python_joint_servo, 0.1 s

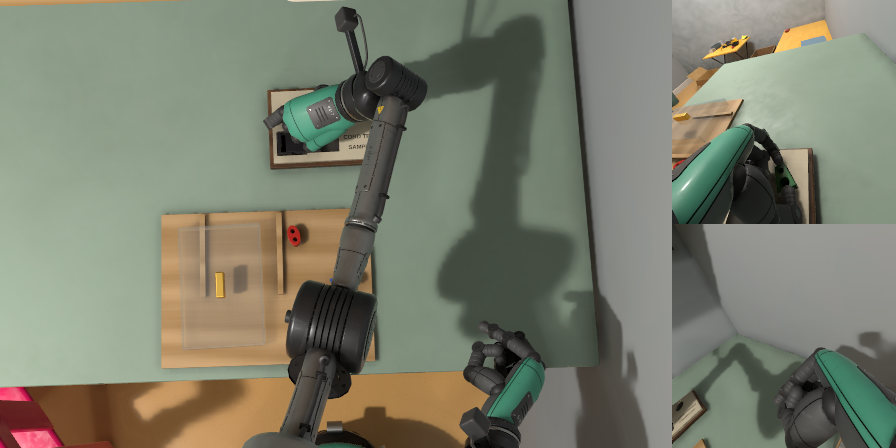R joints 47 -1 -79 98 -5 -62 120, 391 286 141, 9 80 -59, 99 -12 0, 0, tips 21 44 80, 17 48 124, 6 44 74, -10 40 66, -22 39 60. L joints 51 31 34 33 -46 -98 137, 363 698 19, 2 35 -94, 100 -8 -1, 16, tips 17 -25 107, 17 -67 108, 7 -44 64, -10 -42 57, -21 -41 52. Torso joints 280. Base. Camera 177 302 1352, 10 16 -98, 85 -53 0
right.servo_j([0.814, -0.012, -1.372, 1.709, -0.082, -1.083, 2.088])
right.gripper.move(0.000)
right.move_thumb(0.021, 0.044, 0.080)
right.move_index(0.017, 0.048, 0.124)
right.move_middle(0.006, 0.044, 0.074)
right.move_ring(-0.010, 0.040, 0.066)
right.move_little(-0.022, 0.039, 0.060)
left.servo_j([0.885, 0.540, 0.589, 0.569, -0.803, -1.708, 2.389])
left.gripper.move(0.016)
left.move_thumb(0.017, -0.025, 0.107)
left.move_index(0.017, -0.067, 0.108)
left.move_middle(0.007, -0.044, 0.064)
left.move_ring(-0.010, -0.042, 0.057)
left.move_little(-0.021, -0.041, 0.052)
torso.move(0.280)
base.move(0.000, 0.000, 0.000)

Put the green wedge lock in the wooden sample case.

right.servo_j([0.815, -0.013, -1.372, 1.707, -0.082, -1.083, 2.087])
right.move_index(0.017, 0.049, 0.124)
right.move_little(-0.022, 0.039, 0.061)
left.servo_j([0.888, 0.543, 0.588, 0.557, -0.803, -1.703, 2.393])
left.gripper.move(0.001)
left.move_thumb(0.017, -0.027, 0.106)
left.move_index(0.017, -0.065, 0.107)
left.move_middle(0.007, -0.045, 0.065)
left.move_ring(-0.010, -0.043, 0.058)
